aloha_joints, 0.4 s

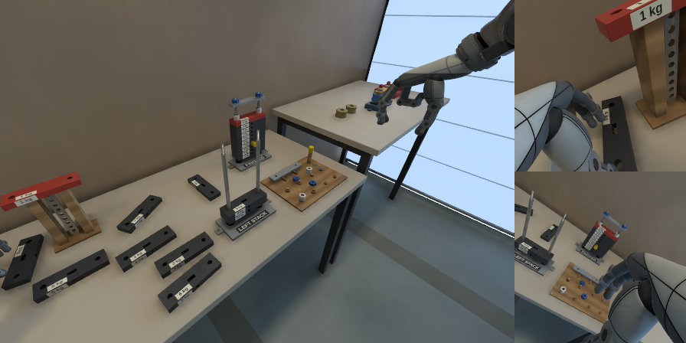R joints 108 107 -86 119 109 -63 11, 534 -420 372, 0 0 -100, 90 43 0, 61, tips 12 12 134, 26 90 136, 7 90 136, -11 43 71. L joints 21 96 -47 114 43 -43 92, 572 552 70, 11 -17 -98, -83 -55 0, 62, tips 12 -12 134, 25 -89 135, 7 -90 135, -11 -44 72. Torso joints 621. Base. Head -11 36. Camera 139 -16 575, 79 -15 -59, -19 -98 0
[0.371, 1.668, -0.814, 1.997, 0.749, -0.753, 1.602, 0.59, 0.012, -0.012, 0.134, 0.025, -0.089, 0.135, 0.007, -0.090, 0.135, -0.011, -0.044, 0.072, 1.891, 1.861, -1.505, 2.081, 1.908, -1.100, 0.195, 0.59, 0.012, 0.012, 0.134, 0.026, 0.090, 0.136, 0.007, 0.090, 0.136, -0.011, 0.043, 0.071, 0.621, 0.000, 0.000, 0.000, -0.191, 0.625]

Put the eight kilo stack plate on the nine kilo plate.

[0.448, 1.684, -0.875, 1.929, 0.978, -0.584, 1.149, 0.59, 0.012, -0.012, 0.134, 0.025, -0.089, 0.135, 0.007, -0.090, 0.135, -0.011, -0.044, 0.072, 1.891, 1.861, -1.505, 2.081, 1.908, -1.100, 0.195, 0.59, 0.012, 0.012, 0.135, 0.026, 0.090, 0.136, 0.007, 0.090, 0.136, -0.011, 0.043, 0.071, 0.621, 0.000, 0.000, 0.000, -0.191, 0.625]
